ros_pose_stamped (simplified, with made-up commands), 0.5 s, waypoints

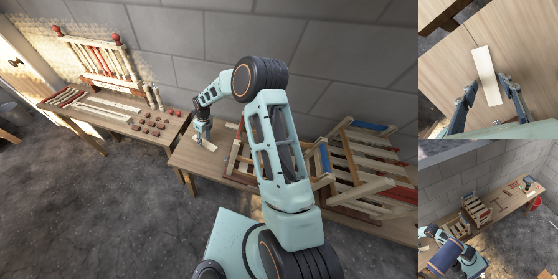R 457 372 39, 0 0 -100, 96 -28 0, 60. Base. Camera -10 162 714, 57 21 -80, 35 -94 0
pose: {position: {x: 0.4574, y: 0.3716, z: 0.0390}, orientation: {x: -0.800, y: -0.600, z: 0.000, w: 0.001}}
gripper: {position: 0.0601}
base: {forward: 0.0000, left: 0.0000, turn_left: 0.000}

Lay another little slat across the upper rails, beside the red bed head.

pose: {position: {x: 0.4578, y: 0.3720, z: 0.0238}, orientation: {x: -0.798, y: -0.603, z: -0.001, w: 0.001}}
gripper: {position: 0.0201}
base: {forward: 0.0000, left: -0.0001, turn_left: 0.000}
